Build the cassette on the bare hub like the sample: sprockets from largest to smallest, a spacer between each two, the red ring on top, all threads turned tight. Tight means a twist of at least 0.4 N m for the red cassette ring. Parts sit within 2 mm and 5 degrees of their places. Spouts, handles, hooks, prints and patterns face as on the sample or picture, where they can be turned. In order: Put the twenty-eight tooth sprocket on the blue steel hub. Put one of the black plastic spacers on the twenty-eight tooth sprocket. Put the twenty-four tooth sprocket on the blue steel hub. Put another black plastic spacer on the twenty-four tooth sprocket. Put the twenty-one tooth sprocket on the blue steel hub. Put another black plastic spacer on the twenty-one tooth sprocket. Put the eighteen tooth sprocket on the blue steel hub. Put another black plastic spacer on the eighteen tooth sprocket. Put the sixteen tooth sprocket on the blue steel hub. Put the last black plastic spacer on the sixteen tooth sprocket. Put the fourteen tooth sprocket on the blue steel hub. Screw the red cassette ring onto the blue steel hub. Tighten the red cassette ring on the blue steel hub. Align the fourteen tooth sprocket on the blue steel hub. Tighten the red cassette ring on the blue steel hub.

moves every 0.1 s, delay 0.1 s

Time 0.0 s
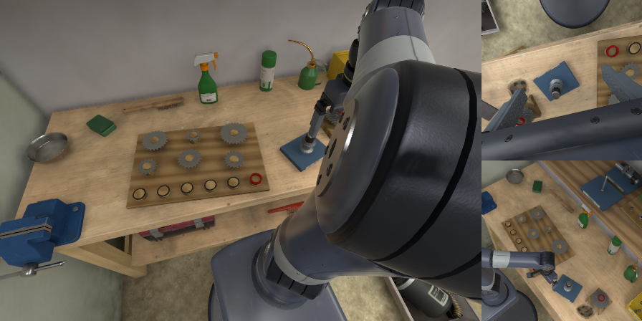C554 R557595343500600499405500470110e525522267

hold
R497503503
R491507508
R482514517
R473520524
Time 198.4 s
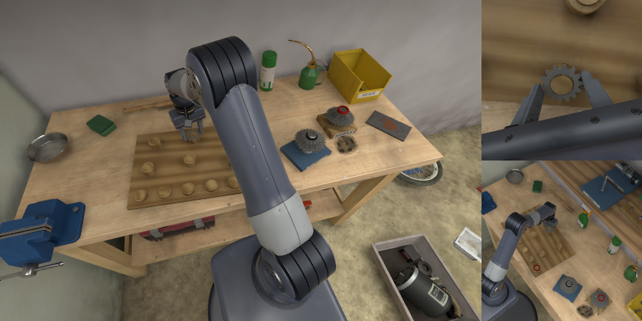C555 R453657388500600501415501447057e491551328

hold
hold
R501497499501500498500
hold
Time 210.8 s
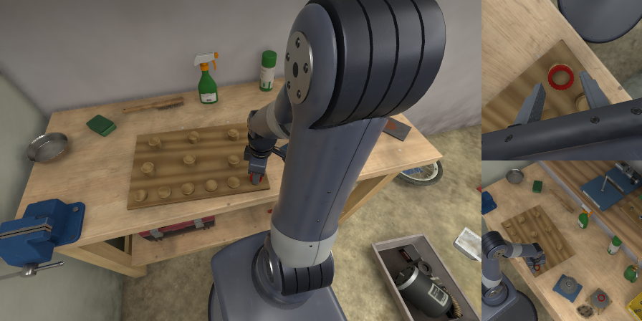C554 R515651345500600500477500403052e524524296

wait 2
R500500501
hold
R501500501
hold
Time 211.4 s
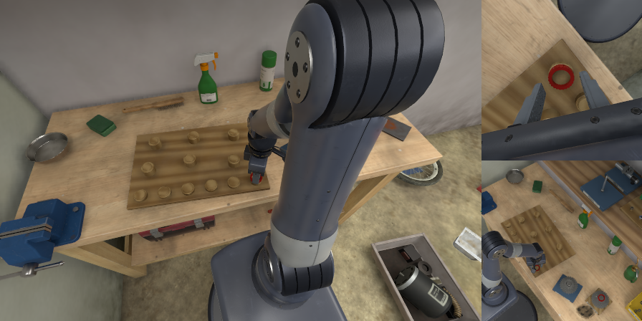C554 R515651346500600500477500403052e524524297

hold
R500506500
R499513500
R499517501
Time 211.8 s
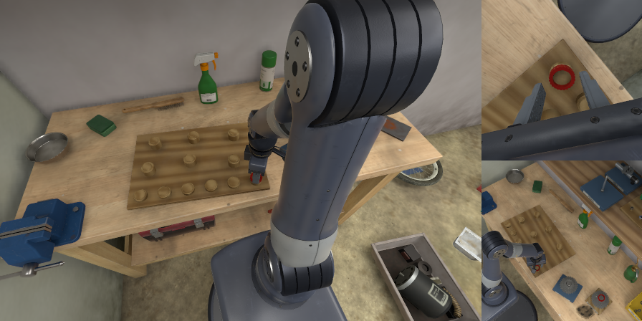C554 R515653346500600500477500403052e524525300

R499515501
R500509500
hold
hold
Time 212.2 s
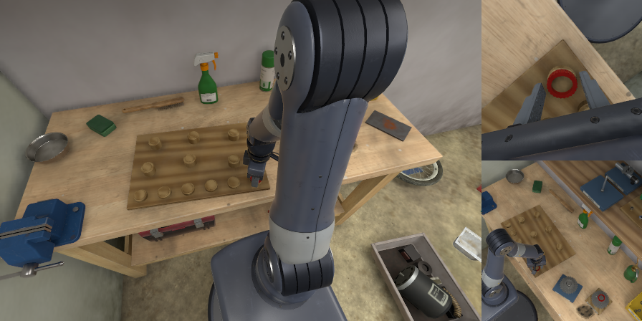C554 R514658346500600500477500403052e523526304

R500499500500500500478
hold
hold
hold
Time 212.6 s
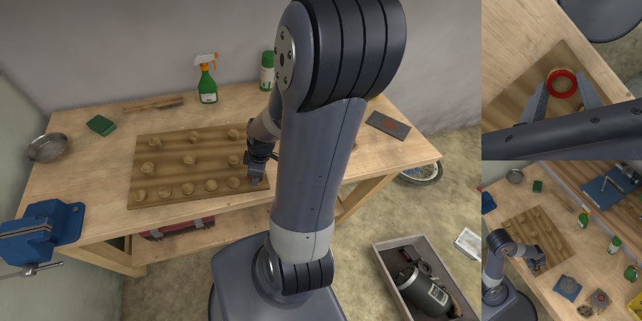C554 R514658346500600500477500403041e523526304

hold
hold
hold
R501499500501500499500
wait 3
R501499499502500499500
hold
hold
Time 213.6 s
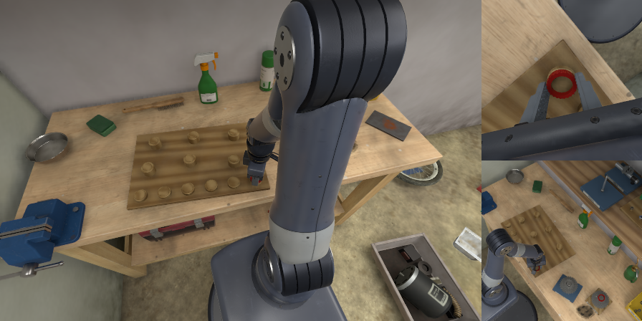C554 R514658346500600500477500403040e523526304

R501499500502500499500
R501499500503500499500
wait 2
R501499500503500499500
hold
R501499500504500499500
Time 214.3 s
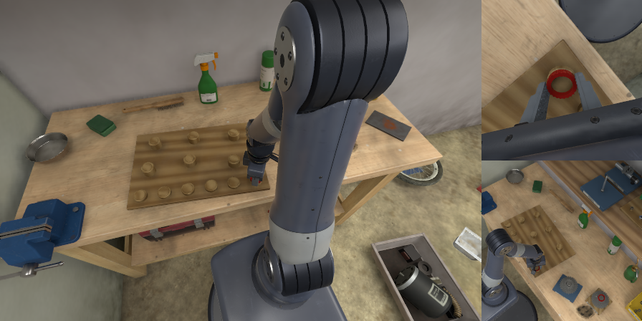C554 R514658346500600501477501403040e523526304

hold
hold
R501499501504500499500
hold
R501499501504500499500
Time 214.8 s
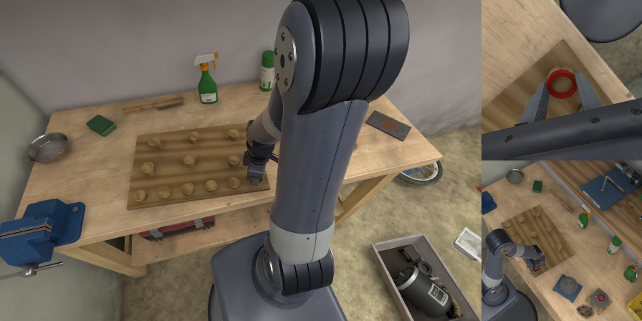C554 R514658346500600502477502403040e523526303

R501498501505500499500
hold
hold
hold
R501498501505500499500
